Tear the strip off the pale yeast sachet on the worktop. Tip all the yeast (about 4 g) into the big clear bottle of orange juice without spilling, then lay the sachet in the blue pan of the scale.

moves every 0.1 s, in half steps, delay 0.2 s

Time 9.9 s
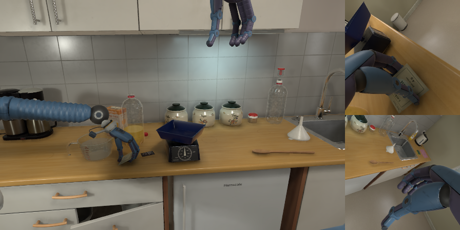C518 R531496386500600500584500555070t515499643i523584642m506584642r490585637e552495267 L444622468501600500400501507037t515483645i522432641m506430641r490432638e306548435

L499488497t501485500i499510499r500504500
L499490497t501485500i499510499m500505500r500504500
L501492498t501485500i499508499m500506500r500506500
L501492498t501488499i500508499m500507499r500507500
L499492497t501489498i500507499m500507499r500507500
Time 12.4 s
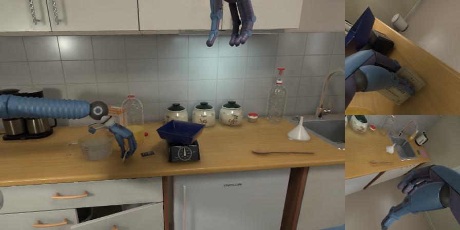C518 R531496386500600500584500555070t515499643i523584642m506584642r490585637e552495267 L444617468501600500400501507003t515466644i522448641m506448642r490446637e306548434

Rt500510501i500490500m500490500r500490500 L502444494504500501500
Rt500511501i500489500m500489500r500489500 L504428493506500502500
Rt500511501i500489500m500489500r500489500 L507408490511500502500
Rt499511500i500489500m500489500r500489500 L509394487512500503500
Rt500506500i500493500m500494500r500494500 L510386485514500504500
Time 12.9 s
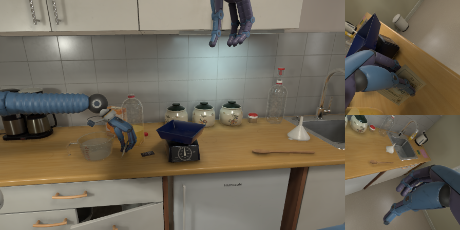C518 R531496386500600500584500555049t515510644i523574642m506574642r490574637e552495267 L444607468500600502400500507003t515466644i522448641m506448642r490446637e305547433

Rt500508501i500496499m500498499r500494500 L513386484517502504500e523510520
Rt500501500i500499500m500499500r500499500 L513386484518502505500
Rt500503500i500497500m500496500r500497500 L514388483518500505500
Rt500509500i499495499m500497499 L513410484517500504500
Rt500500499i500499500m500499500 L512434486514500504500e531502523
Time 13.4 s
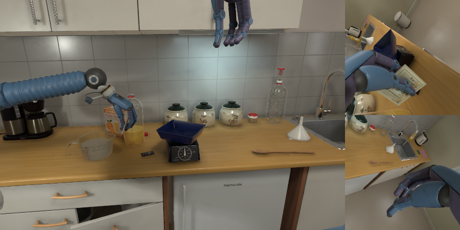C518 R531496386500600500584500555026t515522645i523563642m506564642r490563638e552495267 L447576465496598518400495508003t515466644i522448641m506448642r490446637e311550439

Rt500501500i500499500m500499500 L512444486514500504500e517452499
R494500501t500496500m500499501e492494509 L517446478518500505500e512410482
R491506511499500502500e481482511 L529448467524502507500e516388472
R483512525497500505500e466468518 L539460459531502508500e525380469
R478522541496500509500e462470532 L545480453533502508500e535382468
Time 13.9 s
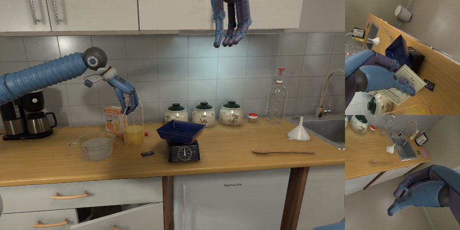C518 R531496387500600500584500555021t515524645i523560642m506560642r490561637e551494267 L450561463492595530401490506003t515466644i522448641m506448642r490446637e315541439

R471530558495500511500e467488557 L551494452536502507500e544386467
R465536571492500512500 L552498450538502508500
R461544580491500513500 L553502449538502508500
R459544581492500516500 L553502449538502508500
R457542579493502514500 L551502448537502510500
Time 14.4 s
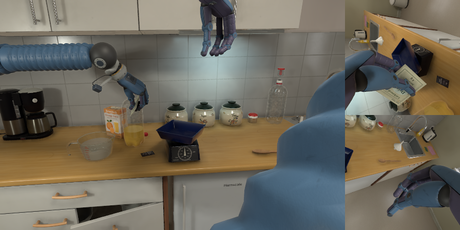C518 R523504401491599493583511554022t515523645i523559642m506560642r490561637e542491281 L464556452485579560402479502003t515466644i522448641m506448642r490446637e330502427

R455542578493502514500e456524596 L551502448537502510500e596414467
R455544578491500513500e442512588 L551502448537502510500e603446494
R457544579491500513500e440516587 L550504449538502508500e607474516
R459546573493500514500e449530584 L551504452538504508500e612486523
R462548561494500513500 L551504455537504510500e619492523
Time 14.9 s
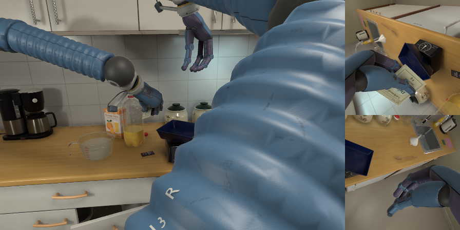C518 R511517423478596485581527552022t515523645i523559642m506560642r490561637e529495304 L478556441479553582405470495003t515466644i522448641m506448642r490446637e355481421

R467548543496500509500 L549504455535502509500e615496518
R471548526498502506500 L541502460531500508500e603500515
R475544510498502503500 L529500467523500505500e580506512
R479538498499500502500 L521498476517502504500e557506511
R484530495 L510498485511502502500e534508510
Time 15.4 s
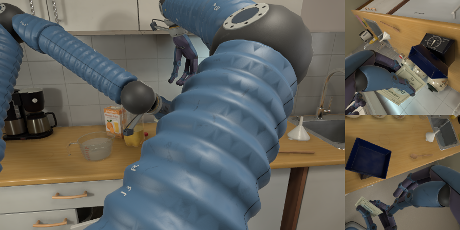C518 R502530436469593480578537550022t515523645i523559642m506560642r490561637e525503316 L490556431478524594407465487003t515466644i522448641m506448642r490446637e382479424

R490522493
R494512494
hold
hold
hold
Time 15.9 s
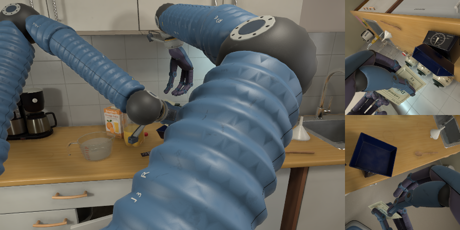C518 R499537436468593480578538550022t515523645i523559642m506560642r490561637e527504315 L492556429478518596407465486003t515466644i522448641m506448642r490446637e386480425

hold
hold
L499496497
hold
hold
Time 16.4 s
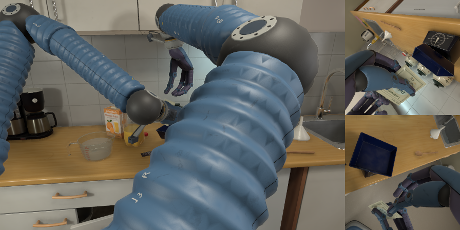C518 R499537435468593480578538550022t515523645i523559642m506560642r490561637e527505315 L492556429478518596407465486003t515466644i522448641m506448642r490446637e386480425

hold
hold
hold
R499500494
R494506494
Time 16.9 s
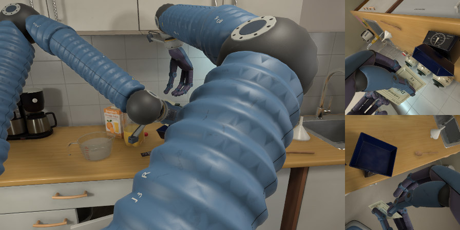C518 R499537435468593480578538550022t515523645i523559642m506560642r490561637e527505315 L492556429478518596407465486003t515466644i522448641m506448642r490446637e386480425

R493512493
R491516492
R492518490
R492516490501502498500m500498500r500498500
R493512493t500504500i500496501m500495500r500495500
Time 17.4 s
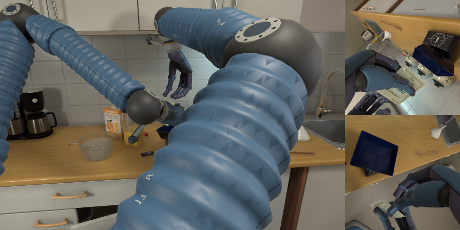C518 R498540435468593480578538550022t515523645i523559642m506560642r490561637e529506314 L492556429478518596407465486003t515466644i522448641m506448642r490446637e386480425

R494506494m500495500r500495500
R496502495i500495500m500495500r500495500
Rt500503500i500494500m500495500r500495500
Rt500503500i500494500m500495500r500495500
Rt500503499i500495500m500495500r500495500
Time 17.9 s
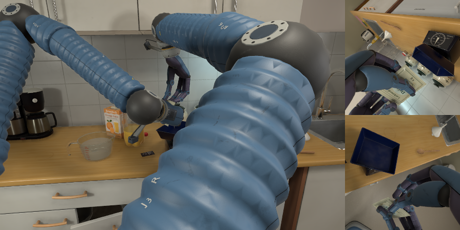C518 R496543434469593480579537549013t515527645i523555642m506554642r490555638e530506314 L492556429478518596407465486003t515466644i522448641m506448642r490446637e386480425

Rt500503499i500494499m500495499r500495500
Rt500503500m500495500r500495500
Rt500505500
Rm500500499r500496500
Rt500512499i499495498m500498498r500496500
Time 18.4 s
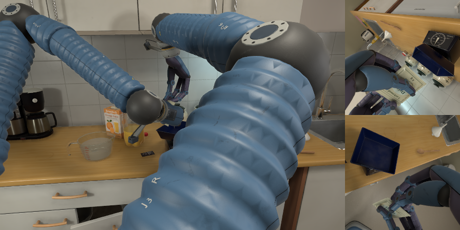C518 R496543434469593480579537549002t515530644i523547642m506547643r490547638e530506314 L492556429478518596407465486003t515466644i522448641m506448641r490446637e386480425

Rt501519498i498492496m500496497r500497498
Rt501520498i497491495m500495497r500496498
Rt502520498i497490496m500494497
hold
R501494496
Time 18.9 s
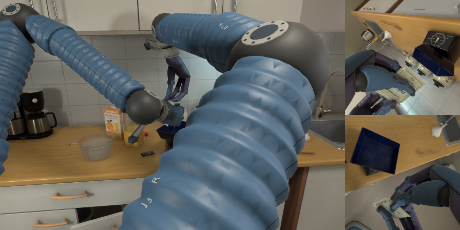C518 R496543434469593480579537550000t514533644i522546642m506547642r489546638e530506314 L492556429478518596407465486003t515466644i522448641m506448642r490446637e386480425

R502492497m499493497
R502488497
R501486498
R503484499
R503486499
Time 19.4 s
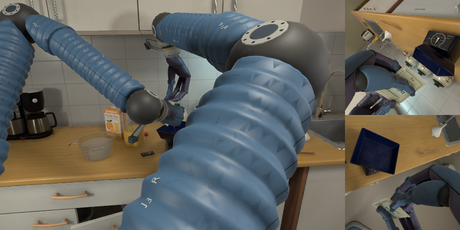C518 R497542434469593480579537550000t515534644i522546643m506546642r489545638e529506314 L492556429478518596407465486003t515466644i522448641m506448642r490446637e386480425

R506482499
R506480499
R504476501
R506474502
R506474502
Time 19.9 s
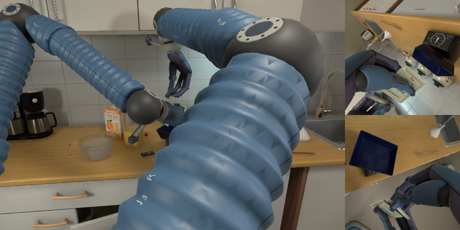C518 R498539435469593480579537550000t515534644i522546643m506546642r489544638e528505314 L492556429478518596407465486003t515466644i522448641m506448642r490446637e386480425

R506478499
R504486498
hold
R499496497
hold
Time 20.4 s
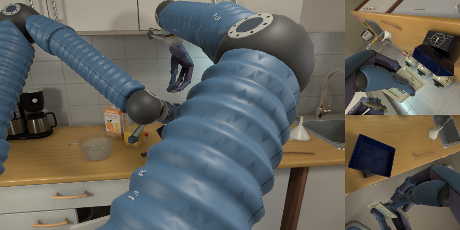C518 R500534436469593480579537550000t515534644i522546643m506546642r489544638e526504315 L492556429478518596407465486003t515466644i522448641m506448642r490446637e386480425

hold
hold
hold
hold
hold
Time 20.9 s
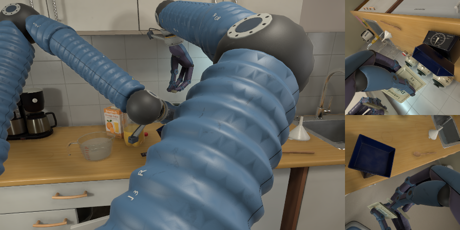C518 R500534436469593480579537550000t515534644i522546643m506546642r489544638e526504315 L492556429478518596407465486003t515466644i522448641m506448642r490446637e386480425

hold
hold
hold
hold
R509498487503496499500
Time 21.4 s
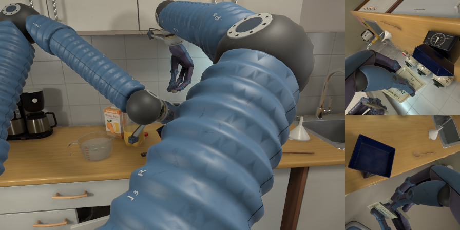C518 R500534436469593480579537549000t515534644i522546643m506546642r489544638e526504315 L492556429478518596407465486003t515466644i522448641m506448642r490446637e386480425

R519500479505490496500 L498496499
R533504469506486494500 L494492508498498496500e485532533
R543512468509482494500 L487486523494496491500e464560558
R556524477510480492500 L477482542488496485500e436570563
R564534490511478491500 L470478559485496483500e414570554
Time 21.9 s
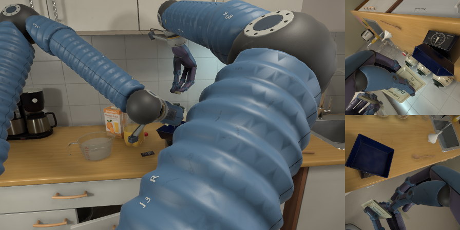C518 R503535432472594481576534555000t515534644i522546643m506546642r489544638e531504311 L492556430478519596407466485003t515466644i522448641m506448642r490446637e385481427

R569540505511480491500 L463472574481494478500e396572544
R572550519510482492500 L456470584477492473500e386578538
R573556534509484494500 L453464589477492470500
R575560542509486494500i498489494m500494496 L452464591477492470500
R576564545507486493500 L453468593477492470500
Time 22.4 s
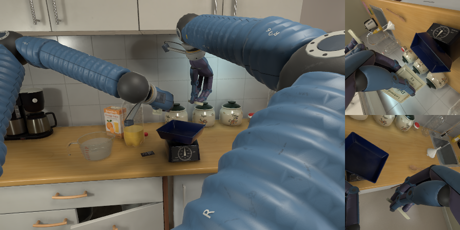C518 R523547434483598486566522572000t515534644i522546643m506546642r489544638e544513304 L482551449479540589403483484003t515466644i522448641m506448642r490446637e355504441

R576562545507486493500 L453466593477492470500
R574560544509486494500 L452466591477492470500e427618526
R573560541509486494500 L452468591477492470500e438616521
R575562542509486494500 L453474589477492470500e450612517
R574564544507486493500 L454480587477492470500
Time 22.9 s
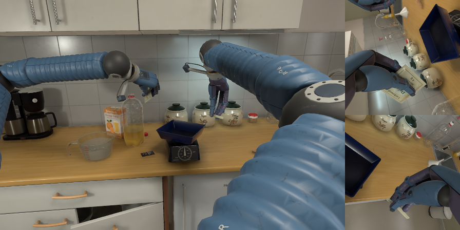C518 R543564447490599491557513581000t515533644i523546642m506546642r489544638e548527309 L470545473487563576402506479003t515466644i522448641m506448642r490446637e333533447

R573562546507486493500 L456488584475492472500
R571562545509486494500 L458494578477492473500
R568564542509486494500 L464500565480492475500
R561568538509488494500 L470500552485494478500
R546576533506492494500 L477500538488496485500
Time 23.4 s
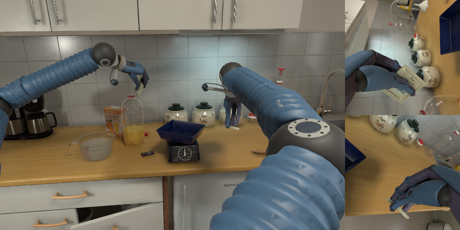C518 R562582460496600496546506588000t515533644i523546642m506546642r489544638e548543318 L459543495501580560408525468003t515466644i522448641m506448642r490446637e325556449

R529584524505494496500 L483500525492496490500
R512590518504496498500 L491496511497498493500
R501594513504498498500 L496496502
R494590508 L499494497500500500500
R492578504
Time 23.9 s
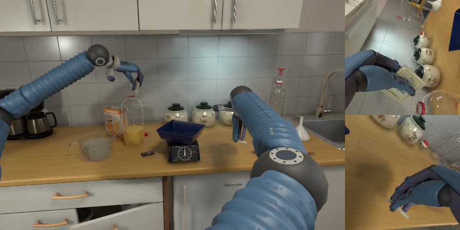C518 R572604468499600499541501591000t515533644i523546642m506546642r489544638e546558324 L455544503509584553413532464003t515466644i522448641m506448642r490446637e323563449

R492560502
R493544500
R496524499
R498512496t503519498i497490495r500498500
hold
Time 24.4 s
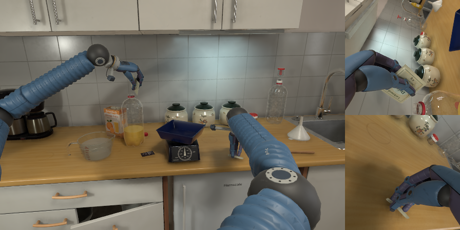C518 R570622470499600500541500591000t515533644i523546642m506546642r489544638e546565325 L456544503509584553413532463003t515466644i522448641m506448642r490446637e324563449

hold
R499496497
Rr501497499
hold
R498496496t501510499i499495497m500497498r500499499 L498498499495500497500
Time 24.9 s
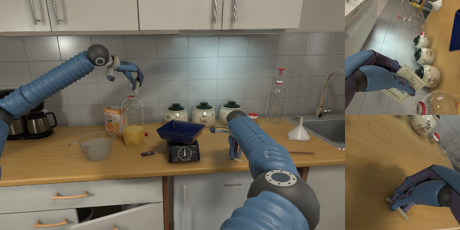C518 R570623470500600500541500591000t515533644i523546642m506546642r489543638e546566325 L456544503509584553413532463003t515466644i522448641m506448642r490446637e324563449

Rt499500500i500499500m500500501r499501500 L496500502485500490500
Rt500499500i500501500m500501500 L496500507477500485500
R499494497r500502500 L493500507472500481500
R499488497t500499500i500501500m500501499 L492500509468500479500
R499476494i500501499m500501499r500502500 L492498509468500479500
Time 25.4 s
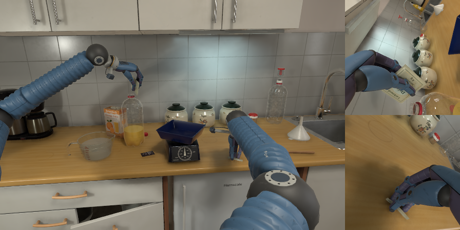C518 R570623470500600500541500591001t515532644i524548643m506547643r489544638e546566325 L455545504515589542415534459003t515466644i522448641m506448642r490446637e323566449

R499460494t500495501i500505500m500505500r500505500 L492496509468500479500
R499442494t500489501i501512500m500510500r500509500 L490494508468500479500
R497426493t500487500i499514500m500513500r501510499 L489494509469500477500
R496412488t500490500i499511500m500511500r500514500 L490492512469500477500
R491410477t500499499i499501500m500502500r500507500 L490490512468500479500
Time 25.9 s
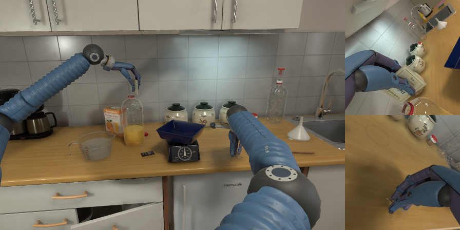C518 R570614470500600500541500591017t515524645i524556642m506555642r489552638e546560324 L454546506533593516422536449003t515466644i522448641m506448642r490446637e322572449

R487408465t500499500i500501500m500502500r500507500 L491490511470500480500
R482414452t500496500i500504500m500504500r500506500 L490490508473500482500
R478418440t500491500i500509500m500509500r500509500 L490492508475500483500
R474424430t500489499i500510500m500510500r500511500e528448447 L492492509477500485500
R472428426t500489499i500510500m500511500r500511500 L492494509478498486500
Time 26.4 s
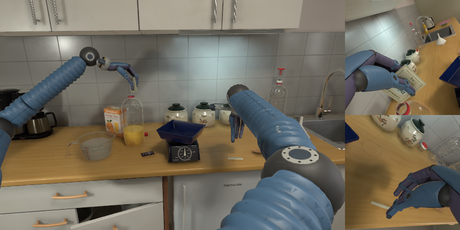C518 R567592462500600500541500591033t515516645i523565642m506565642r489565637e552547314 L453544508550586492428535440003t515466644i522448641m506448642r490446637e322577449

R474436430t500491499i500509500m500509500r500509500 L491494506482500488500
R476446439t500495499m500506500 L492492504483500489500
R482458452t500499500 L494494506485500490500
R485468464 L494494506485500490500e497504498
R491478477t500501500 L494496506485500490500e497504498
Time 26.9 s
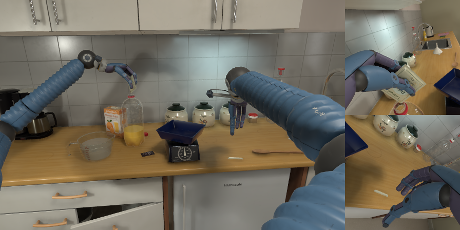C518 R561577446500600501541499591061t515503643i523579642m506579642r489579637e560535298 L451543510559577477433532433003t515466644i522448641m506448642r490446637e322581449

L495496504487500491500
R499496494 L493496503487500491500
L495496504487500491500
R499496497500498500500 L494496506485500490500
L492494504485500490500
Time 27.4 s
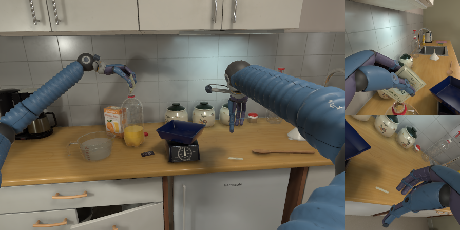C518 R559574442500600500541500591060t515504643i523579642m506579642r489579637e561533296 L450543511566568467435529429003t515466644i522448641m506448642r490446637e321583448

L492496504483500489500
L492498504483500489500
L494498506483500489500
R501496496 L494498506483500489500
L495496504487500491500
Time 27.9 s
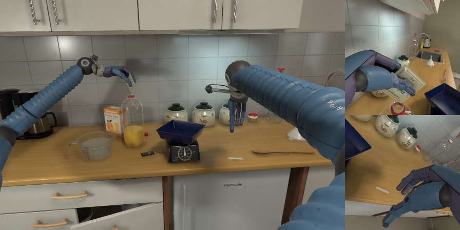C518 R559574442500600500540500592060t515504643i523579642m506579642r489579637e561533296 L449542513571557459437525426003t515466644i522448641m506448642r490446637e321586448

L496496499
hold
hold
hold
hold
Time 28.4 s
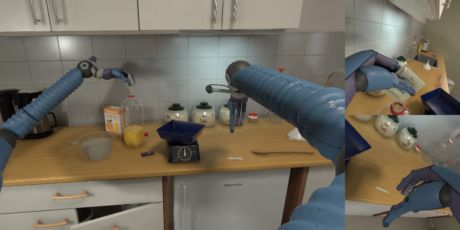C518 R559574442500600500540500592060t515504643i523579642m506579642r489579637e561533296 L448542514574549454439522424003t515466644i522448641m506448642r490446637e322588448

hold
L499496494
hold
hold
hold
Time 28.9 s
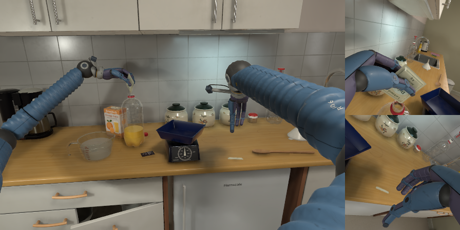C518 R559574442500600500540500592060t515504643i523579642m506579642r489579637e561533296 L448542514574549454439522424003t515466644i522448641m506448642r490446637e322589448

hold
hold
hold
hold
hold
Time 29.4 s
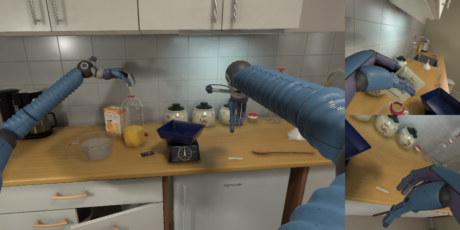C518 R559574442500600500540500592060t515504643i523579642m506579642r489579637e561533296 L448542514574549454439522424003t515466644i522448641m506448642r490446637e322589448

hold
hold
hold
hold
hold
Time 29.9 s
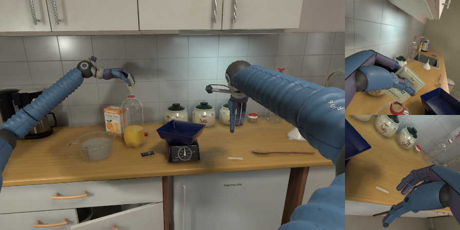C518 R559574442500600500540500592060t515504643i523579642m506579642r489579637e561533296 L448542514574549454439522424003t515466644i522448641m506448642r490446637e322589448

hold
hold
hold
hold
hold
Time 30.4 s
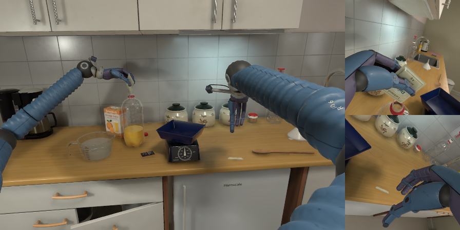C518 R559574442500600500540500592060t515504643i523579642m506579642r489579637e561533296 L448542514574549454439522424003t515466644i522448641m506448642r490446637e322589448

hold
hold
hold
hold
hold
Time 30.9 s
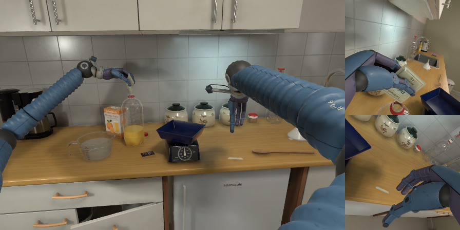C518 R559574442500600500540500592060t515504643i523579642m506579642r489579637e561533296 L448542514574549454439522424003t515466644i522448641m506448642r490446637e322589448

hold
L501490496
L502484494
L510478488502498504500
L522476478503498509500
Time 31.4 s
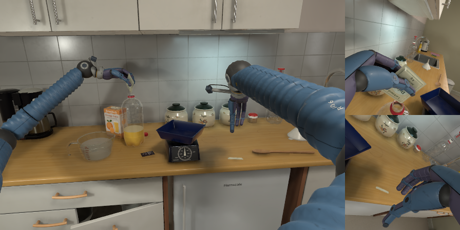C518 R559574442500600500540500592060t515504643i523579642m506579642r489579637e561533296 L448541514574549454439522424003t515466644i522448641m506448642r490446637e322588448

L539476466506496516500
L554480454507496522500
L567490446510494528500
L575502441512494532500
L577512441513492535500
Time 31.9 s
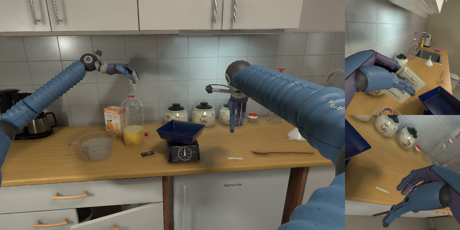C518 R559574442500600500540500592060t515504643i523579642m506579642r489579637e561533296 L456538509569558458438518423003t515466644i522448641m506448642r490446637e322577449

L576522443512492537500e531392501
L574530443512492537500
L571534446513492535500
L569534447513492535500
L570536445513492535500
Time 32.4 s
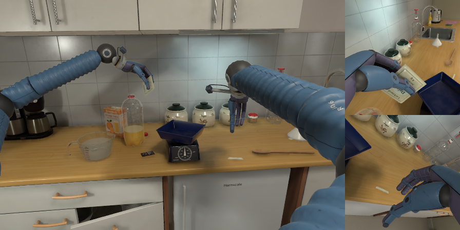C518 R559574442500600500540500592060t515504643i523579642m506579642r489579637e561534296 L477545494547583470440505420003t515466644i522448641m506448642r490446637e330543449

R498496496 L570538445513494538500
L570538448512494537500
L569542450511492534500
L565546452511492531500e608418485
L555556457510494525500
